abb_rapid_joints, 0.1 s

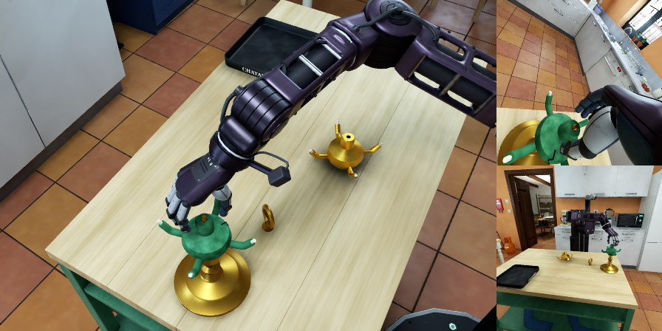R joints 113 46 -109 84 88 -57 31, 612 -210 217, 0 0 -100, 99 17 0, 47, tips 13 9 105, 18 69 105, 4 69 106, -11 70 102, -23 71 92. Torso joints 635. Base. Camera 638 201 836, -14 -62 -77, -97 23 -1
MoveAbsJ [113.3,46.1,-109.4,84.2,87.8,-56.5,30.9], vmax, fine, tool0;
g_MoveTo 47.5;
Set_thumb [12.8,9.2,104.7];
Set_index [17.9,69.5,105.4];
Set_middle [3.7,69.0,105.7];
Set_ring [-10.6,70.2,102.1];
Set_little [-23.4,71.3,91.9];
Set_torso [635.2];
Set_base [0.0,0.0,0.0];

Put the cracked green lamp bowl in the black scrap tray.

MoveAbsJ [111.7,46.7,-109.7,85.4,86.0,-54.9,32.3], vmax, fine, tool0;
g_MoveTo 47.8;
Set_thumb [12.9,8.6,104.5];
Set_index [17.9,69.6,105.4];
Set_middle [3.7,68.3,105.7];
Set_ring [-10.6,70.5,102.0];
Set_little [-23.3,71.4,91.9];
